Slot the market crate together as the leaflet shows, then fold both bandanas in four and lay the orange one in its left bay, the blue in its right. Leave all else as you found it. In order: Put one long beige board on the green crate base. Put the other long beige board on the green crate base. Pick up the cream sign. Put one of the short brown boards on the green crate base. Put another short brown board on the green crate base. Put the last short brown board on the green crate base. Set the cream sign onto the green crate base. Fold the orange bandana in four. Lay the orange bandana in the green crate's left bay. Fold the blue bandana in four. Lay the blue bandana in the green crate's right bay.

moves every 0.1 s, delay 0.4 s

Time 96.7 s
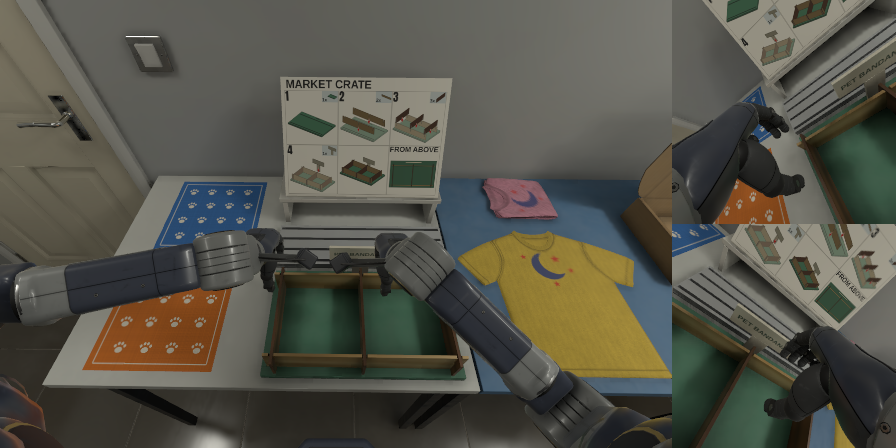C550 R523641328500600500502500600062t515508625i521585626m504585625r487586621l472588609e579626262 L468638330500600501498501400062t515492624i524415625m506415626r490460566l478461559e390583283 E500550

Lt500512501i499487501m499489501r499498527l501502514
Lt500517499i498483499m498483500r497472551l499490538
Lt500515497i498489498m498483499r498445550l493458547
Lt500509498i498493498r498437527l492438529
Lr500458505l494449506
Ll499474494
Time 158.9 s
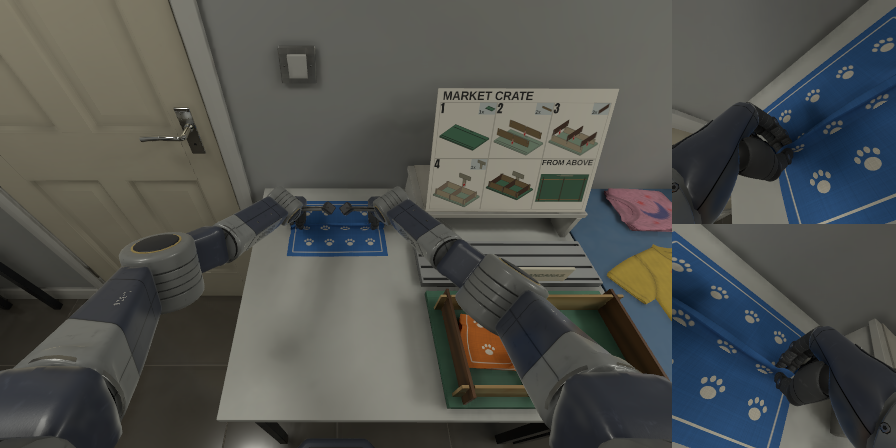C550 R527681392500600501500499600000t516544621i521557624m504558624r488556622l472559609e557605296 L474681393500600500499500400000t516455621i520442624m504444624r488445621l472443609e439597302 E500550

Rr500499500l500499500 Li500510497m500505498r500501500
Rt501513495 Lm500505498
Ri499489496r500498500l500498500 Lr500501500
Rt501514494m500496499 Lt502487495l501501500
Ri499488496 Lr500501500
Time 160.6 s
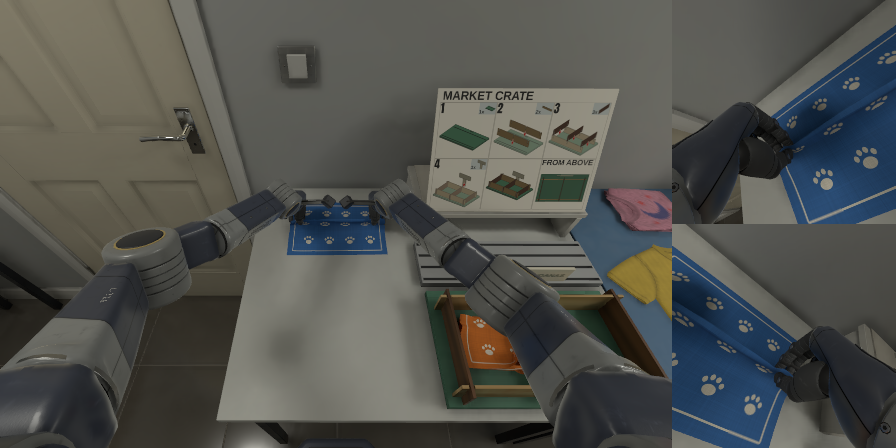C550 R527674392500600501500499600000t516544623i520558626m504556624r488551622l472553609e561605296 L474674392500600501499501400000t515455622i520443625m504446625r488450621l472448609e435595302 E500550

hold
hold
hold
hold
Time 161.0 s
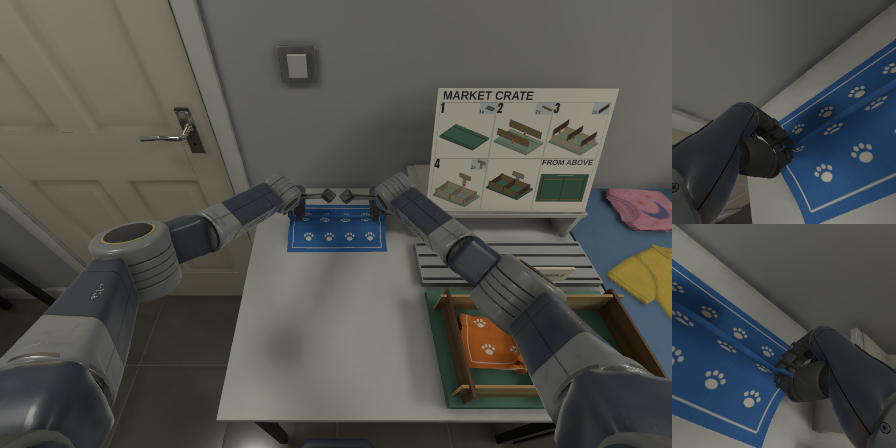C550 R527671392500600501500499600000t516544623i520558626m504555624r488551622l472553609e563605296 L474670392500600501499501400000t515455622i520443625m504446625r488450621l472448609e432593303 E500550

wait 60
R500494497 L500493497
R500487494e507497501 L500486494
R501476491e514497499 L499476491
R501467488e516498498 L500468488
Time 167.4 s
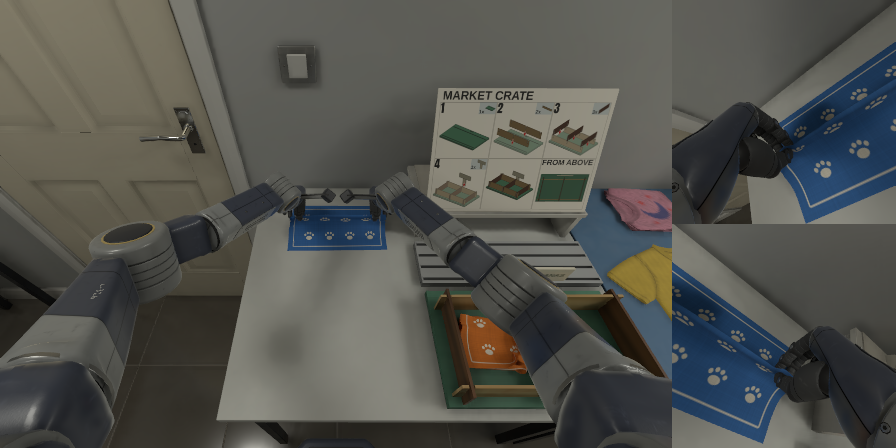C550 R527670392500600501500499600000t516544623i520558626m504555624r488551622l472553609e563605296 L474670392500600500499500400000t515455622i520443625m504446625r488450621l472448609e432593303 E500550

R501465483e516499496 L500464483
R500467478499500500500e516500494 L500466478
R500476468498500500500e517507489 L501476469498500500500
R500486458e517514482 L500486459
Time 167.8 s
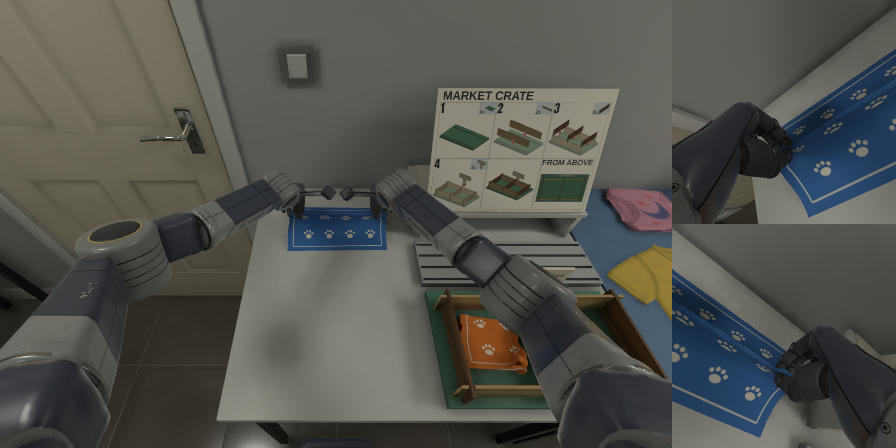C550 R527667391500600501500499600000t516544623i520558626m504555624r488551622l472553609e567605295 L474667391500600501499501400000t515455622i520443625m504446625r488450621l472448609e427591303 E500550

R500494450497500500500e516517477 L500493450497500500500
R500497446496500500500e514518474 L500496446496500500500e477502486
R500498445496500500500e511519473 L501498445e480503486
R500498445497500500500e509518472 L501499445497500500500e482504485
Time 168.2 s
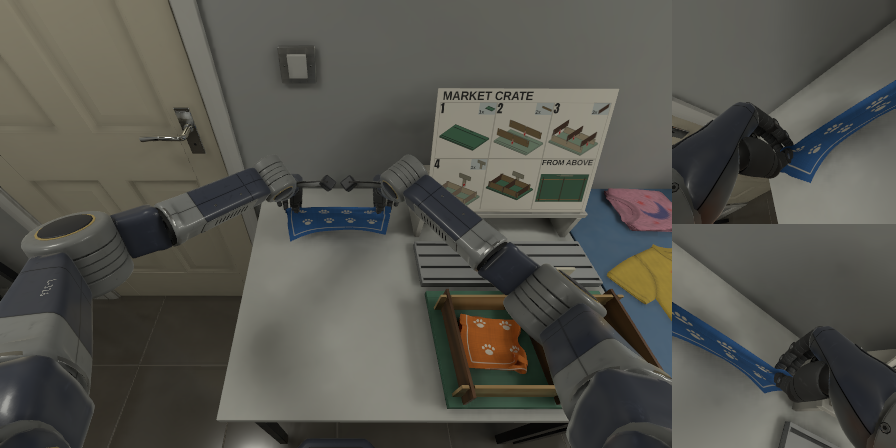C550 R527651381500600500500500600000t516544623i520558626m504555624r488551622l472553609e575606291 L474651381500600500500500400000t515455622i520443625m504446625r488450621l472448609e416586301 E500550

R500499445497500500500e506517471 L501499445496500500500e484505485
R500499445496500500500e503517470 L500499445496501500500e486505486
R499499445496500500500e501516469 L500499445496501501500e488505486
R499500447496500499500e499514469 L500500446496500501500e491506488
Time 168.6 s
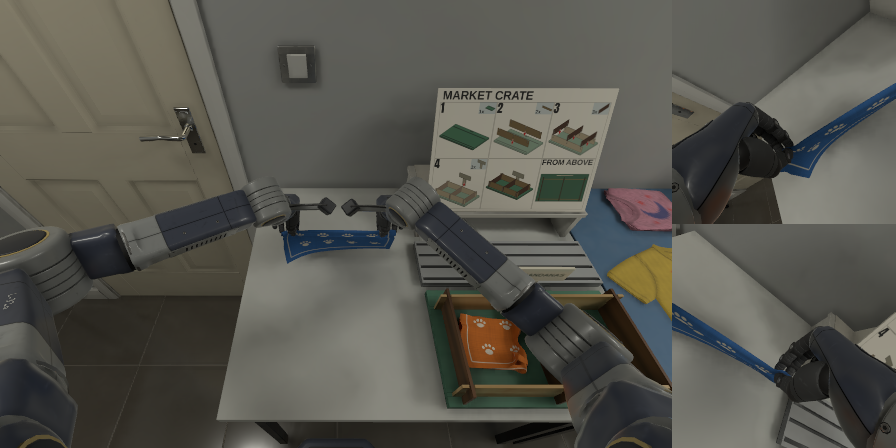C550 R527649359500600497501503600000t516544622i520558626m504555624r488551622l472553609e582614279 L474649359500600497500497400000t515455622i520443625m504446625r488450621l472448609e405587294 E500550

R500503456494500499500e498511475 L501503456495500500500e494506491
R500508469492500500500e497507485 L501508469492500500500e498505495
R500515492489499500500e498500505 L501514493489500500500e504503502
R500519514487499500500e498492524 L501518514488500500500e509501509
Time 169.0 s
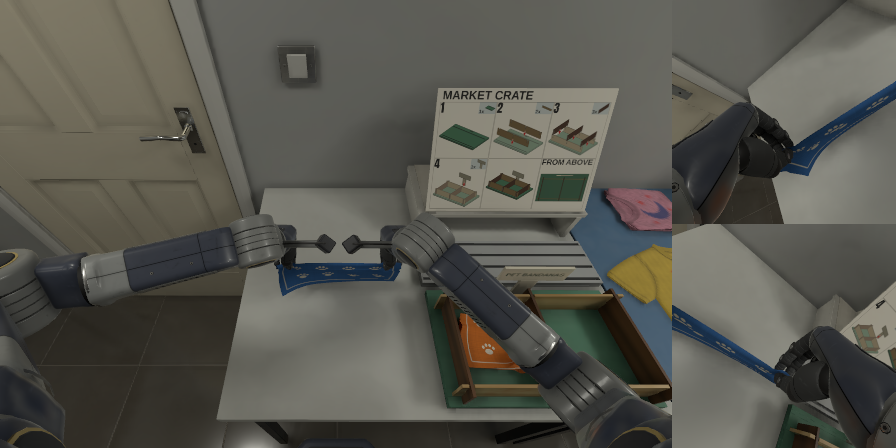C550 R527648335499600493501507600000t516544622i520558626m504555624r488551622l472553609e584622265 L474648336500600493499493400000t515455622i520443625m504446625r488450621l472448609e398589288 E500550

R500521527487500499500e497488533 L501520527488500500500
R500522531489500500500e495486533 L500522531488500500500
R500523529491500500500 L500523530490500500500
R500524526492500500500 L500524527492500500500
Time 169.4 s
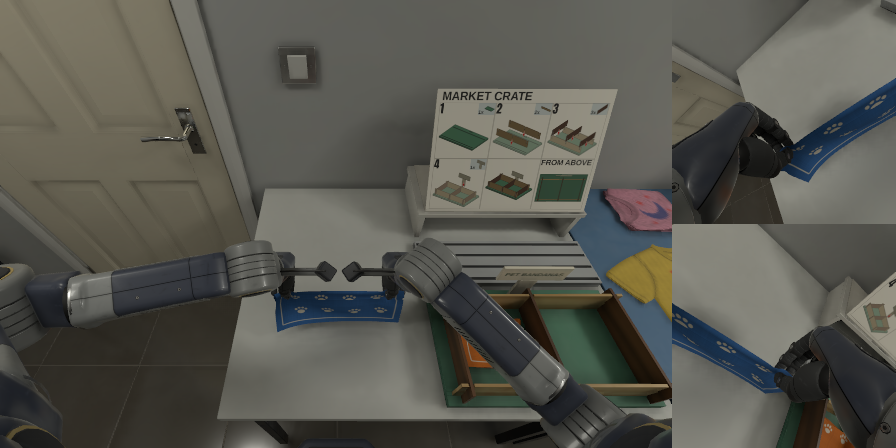C550 R527651323499599485501515599000t516544622i520558626m504555624r488551622l472553609e583626259 L474651323500599485499485401000t515455622i520443625m504446625r488450621l472448609e397592286 E500550

R500526526492500500500 L500525526493500500500
R500527527493500501500 L500526526492500500500
R501525526493500501500 L500525526493500500500
R501523524493500500500 L500523524494500500500
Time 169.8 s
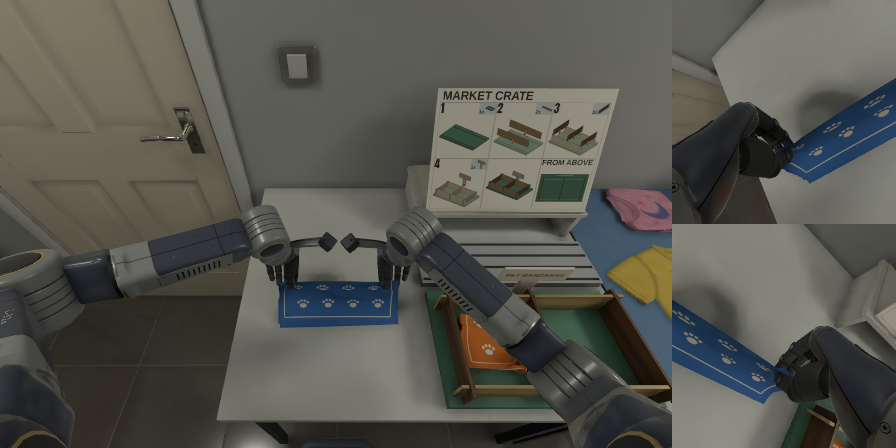C550 R527662334500594465501535594000t516544622i520558626m504555624r488551622l472553609e581620272 L474661335499594465500465406000t515455622i520443625m504446625r488450621l472448609e404592291 E500550

R500518520495500500500 L500518519495500500500
R500512515497501500500 L499512515496500500500
R501506509498501500500 L499506510498500500500
R501503504499500500500 L500503505499500500500
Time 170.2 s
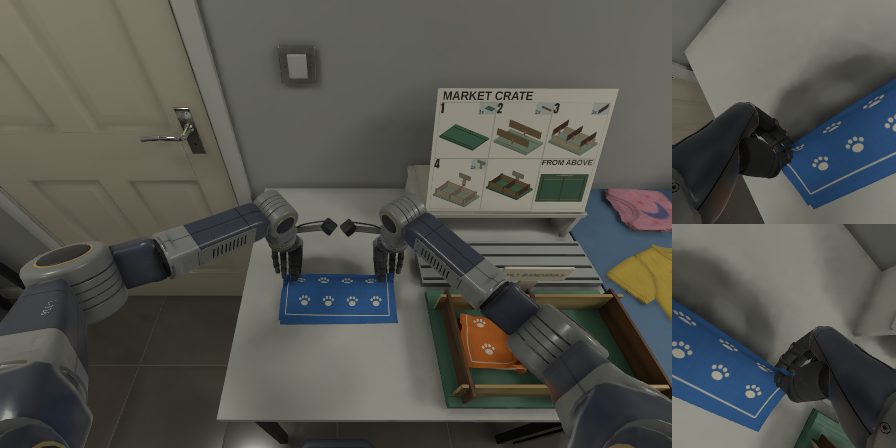C550 R527673346499588453500547588000t516544622i520558626m504555624r488551622l472553609e575615283 L474673346499589454499454411000t515455622i520443625m504446625r488450621l472448609e416595297 E500550

R500501501
hold
hold
hold
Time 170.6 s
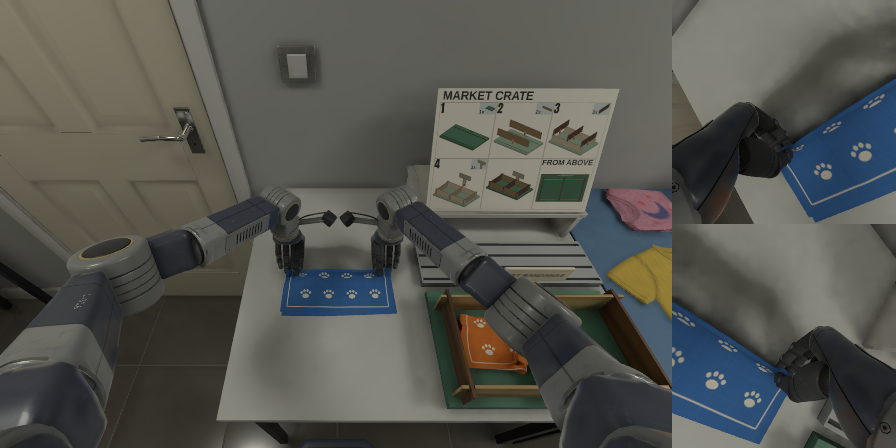C550 R527679353499585447501553585000t516544622i520558626m504555624r488551622l472553609e568610290 L474679353499585447499447415000t515455622i520443625m504446625r488450621l472448609e426596300 E500550

hold
L500499499
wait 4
Li500512495
Rt501510496i500491497m500499499r500503501l500503501 Lt502491496i500508497m500503498r500497501l499497501
Rt500494500i501502499m500508500r499512501l499510501 Lt501506500i500497499m500492500r499487501l497489501
Rt499480502i501513500m500515501r500517500l500518501 Lt500521502i500487500m500483500r500482501l499484501
Rt499476502i500516500m500516501r500519500l500514500 Lt500525502i500484500m500482500r500480500l501485500
Rm500514501r501512499l501509500 L500499499t499520502m500489500r501488499l501489499
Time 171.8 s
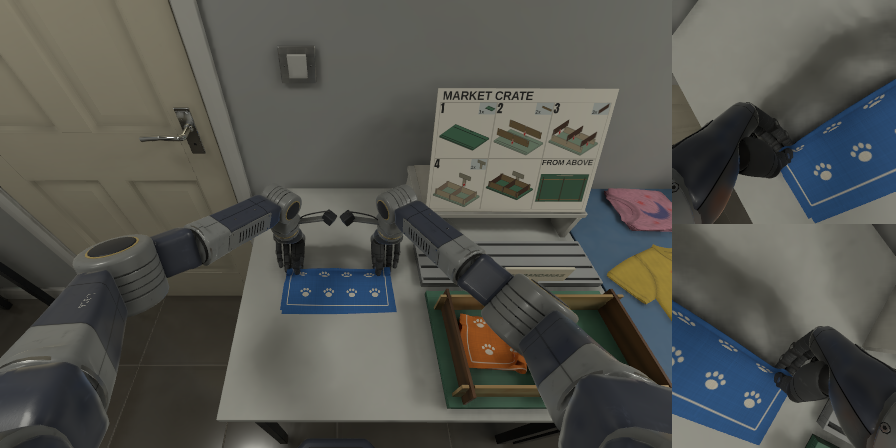C550 R527679353499585447501553585000t516544622i520558626m504555624r488551622l472554609e567610291 L474679354499585447499447415000t515455622i521443625m504446625r488450621l472448609e427596300 E500550

Ri500511500m500513501l501507499 Li500491501m500490501r500494499l501492499
Ri500510501m500511501 Lt500503500i500493501m500492501l501494499
Ri500510501m500510502r500501500 Li500492501m500492501r500499500
R501503500m500510502 Li500492501m500492501
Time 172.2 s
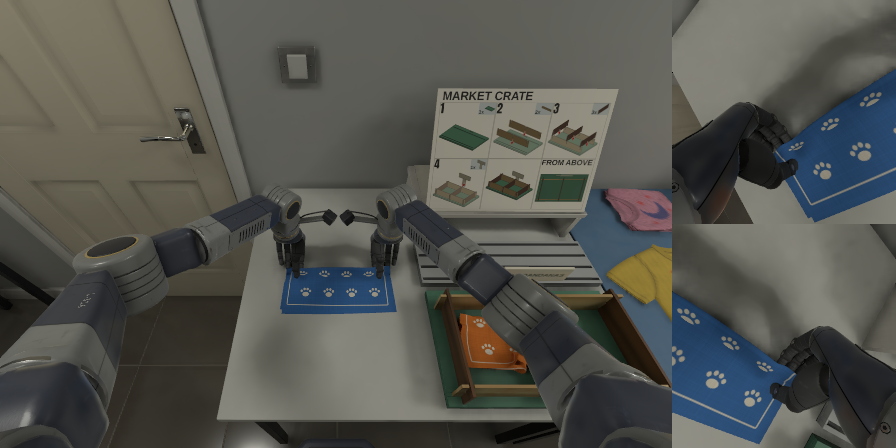C550 R527679354499585447500553585026t515526624i521566625m504566624r487570622l472570610e567610291 L474679354499585447499447415027t515475624i521433625m504432624r487430622l472431610e427596301 E500550

R501503500i500510501m500510502 Li500491501m500492501
Rm500510502 L499502500i500491501m500492502
R501502500i500510501m500510502 L499501500i500490501m500492502
Ri501510502m500510503 L499500500
R501501500i501510502 L500500501m499493502
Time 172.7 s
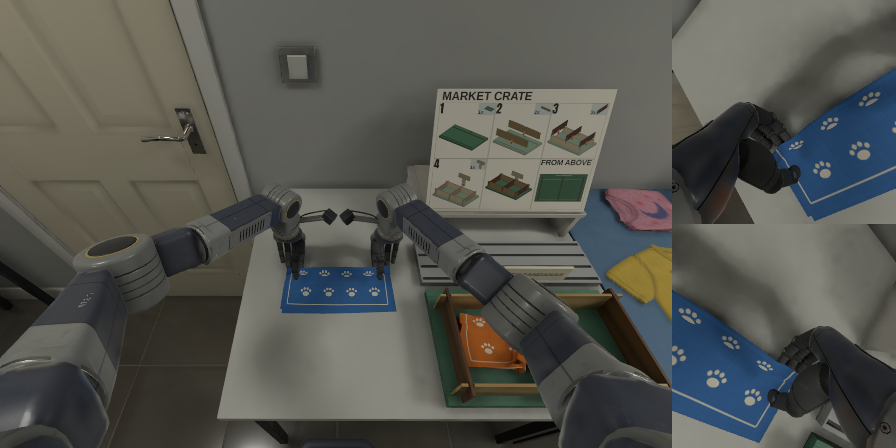C550 R527678354499585447500553585036t515520624i521570624m504571624r488574621l473576609e567610292 L474678355499585447499447415036t515480624i521430625m504429624r488426621l473424609e427596301 E500550

R501499503m500509503 L500498503i501492501e503495503
R500496507 L500495507
R500490511 L500489511m500497501
R500483513i500504500m499503500 L500482513t500504500i500495500m500499499r500496500l500496500
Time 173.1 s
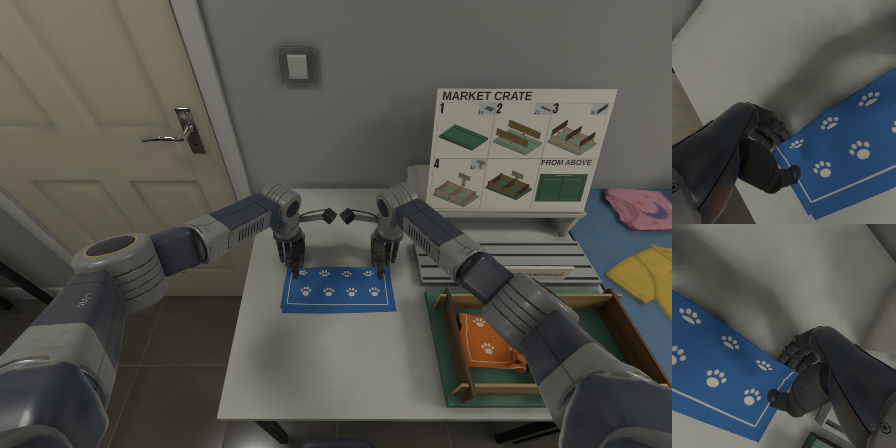C550 R527678354499585447500553585038t515520624i521572625m504573624r488574621l473576609e567610292 L474678355499585447499447415039t515480624i521427625m504426625r488426621l473424609e426596301 E500550

R497478510501495501500i499496500m500495499 L496476508503501499500t500512500i499493499m500494499r500488500l500491500
R492478504503489501500i499493499m500493498 L492474499506502499500t500511500i499496499
R487483496505481502500i500493499m500493499e505497501 L486475489510504499500i500498500l501495500
R482490491507474504500e508503496 L482480479514507498500e450496479
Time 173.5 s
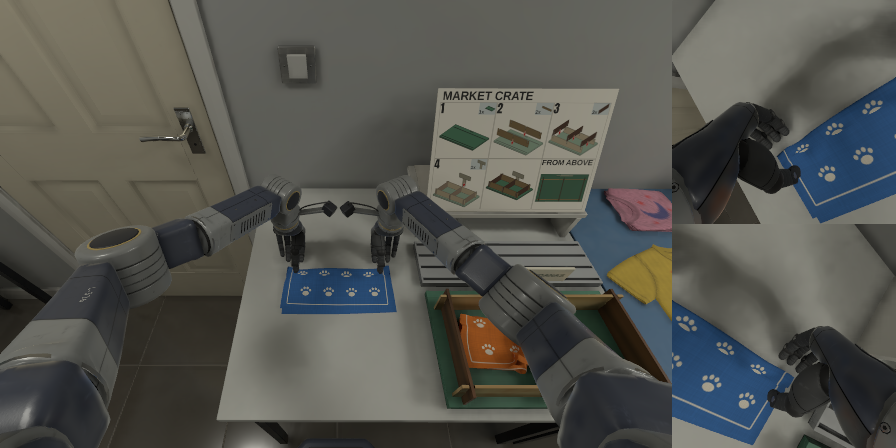C550 R527675357499585447501553585046t515520624i522581626m504582627r488574621l473576609e566607293 L474674358499585447499447415046t515480624i522419626m504420627r488426621l473424609e428594302 E500550

R480495489508471505500i500498500e507507493 L479483474517508498500l500498500
R480496488508469505500e505507493 L479483473517508498500
R480496487508469505500e505507493 L480483473516508497500l499498500
R480497487509469505500e504506493 L480484473516508497500
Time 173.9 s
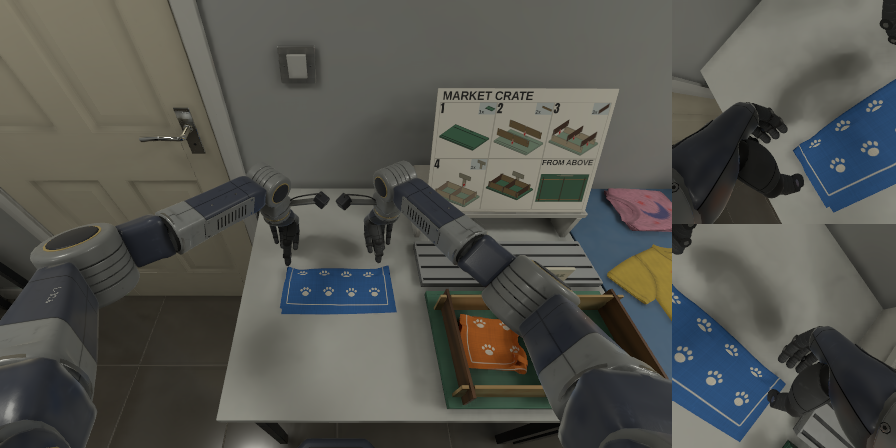C550 R524667359506587451486549586040t515520624i521575626m504575626r488574621l473576609e566604295 L471665358498589455496455411061t515491624i521414625m503415625r488415622l473415609e418590300 E500550

R481499486508469506500 L482486475515507498500
R483500485507469507500 L485488478513506498500
R484504483506470510500 L490492485508505499500
R486508482505470512500 L495496493504503500500
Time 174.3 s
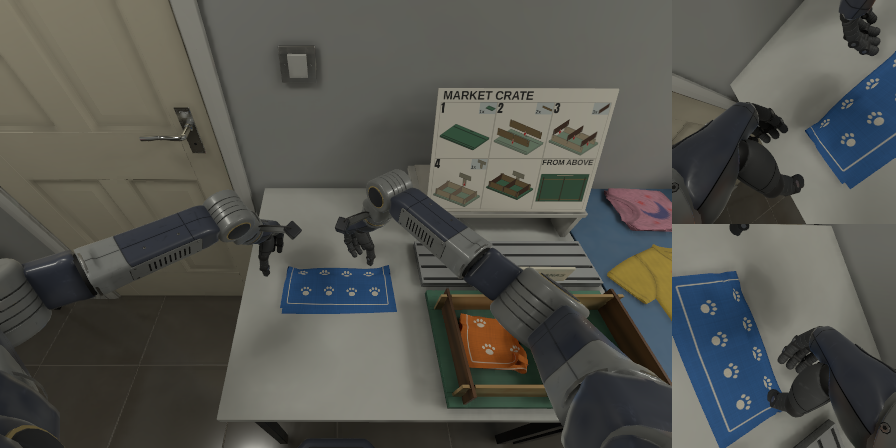C550 R515665355520594471440535572038t515520624i521573626m504573626r488574621l473576609e570608292 L460657347498598483482483403062t515492624i521414626m503415625r488415621l472413609e396590285 E500550

R487511481504471513500 L499498498
R488512482504473513500
R491509485503478511500
R494506489502485507500
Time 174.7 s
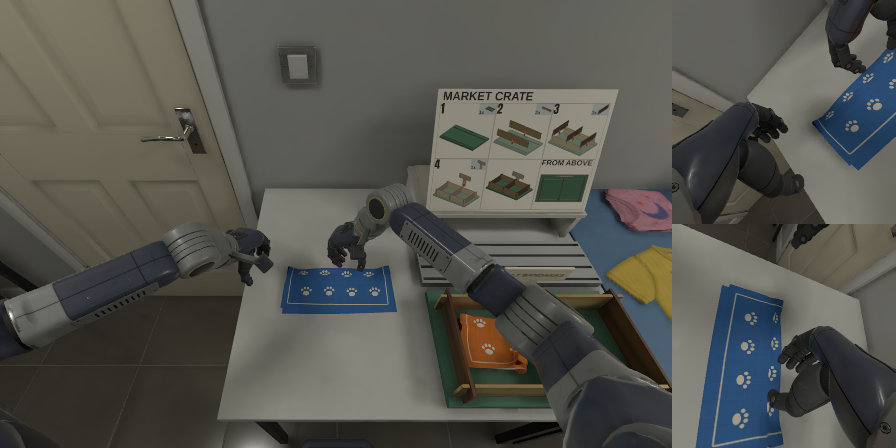C550 R508666351518598488413522545038t515520624i521573626m504573626r488574621l473576609e572612288 L455653341500600499474499403062t515492624i521414626m503414625r488415621l472412609e385591269 E500550

R497503493501492504500
hold
L501500499
hold
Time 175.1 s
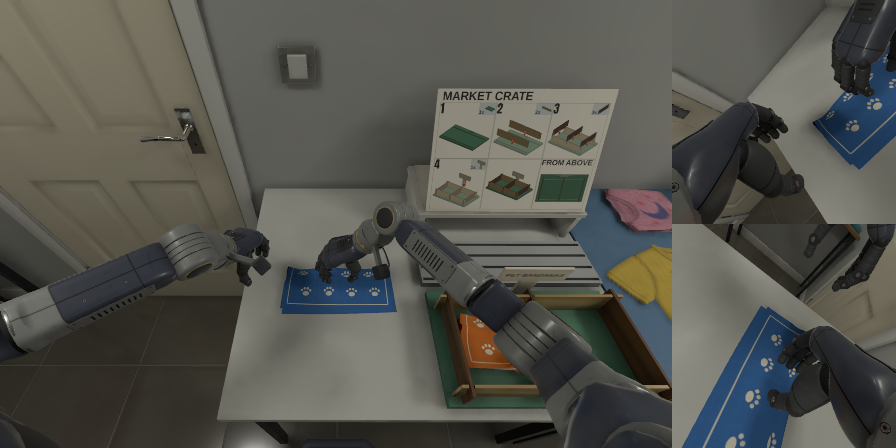C550 R501671343502600499400502505038t515520624i521573626m504573626r488574621l473576609e571616283 L454653340500600500473500404062t515492624i521414626m503414625r488415621l472412609e384591267 E500550

hold
hold
hold
R501500500 L501500499
hold
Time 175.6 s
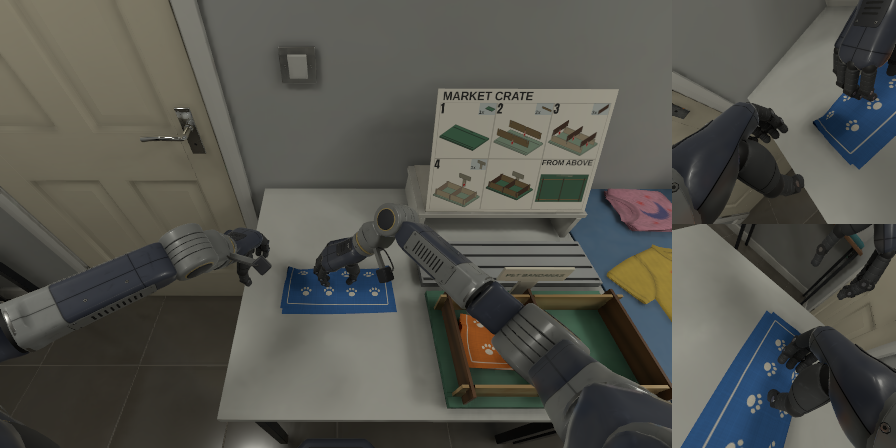C550 R500672342499600500400499501038t515520624i521573626m504573626r488574621l473576609e571617283 L454653340500600500473500404062t515492624i521414626m503414625r488415621l472412609e384591268 E500550

hold
R500512500500499500500
R501523500e494500503
R501522499500499500500
R501513500
R500507499
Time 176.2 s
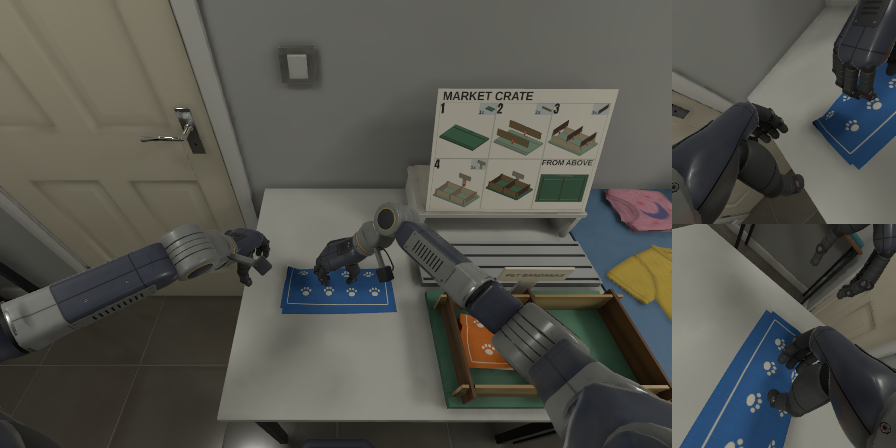C550 R501672342499600500400499501038t515520624i521573626m504573626r488574621l473576609e571617283 L454653340500600500473500404062t515492624i521414626m503414625r488415621l472412609e385591268 E500550

hold
hold
R501503499t500501500m500501500
Rt500505500i500495500m500495500r500495500l500495500
